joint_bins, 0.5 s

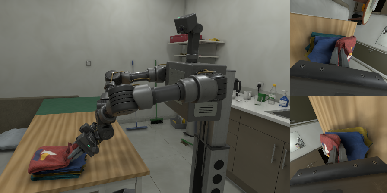R joints 85 6 -120 86 -47 -53 74, 663 -61 97, 77 0 -63, -63 0 -77, 7. L joints 85 7 -120 86 -47 -52 74, 666 72 95, 77 1 -63, 63 0 77, 6. Torso joints 785. Base. Camera 525 972 592, -22 -95 -21, -98 22 4

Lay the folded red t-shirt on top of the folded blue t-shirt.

126 126 124 128 129 129 132 15 124 127 128 129 127 126 129 13 127 128 128 128
